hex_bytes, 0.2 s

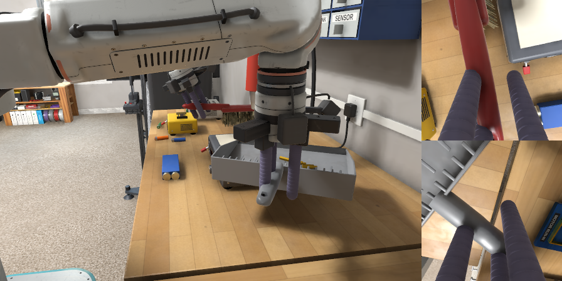R 98 229 402, 3 100 4, 93 -1 -36, 34. L -30 229 884, 42 91 6, 14 0 -99, 34. Camera 357, 0 34 94, 100 1 0

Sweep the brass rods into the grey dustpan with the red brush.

8537BC7FD7EA8169C9CAB88274485A800800800CAA
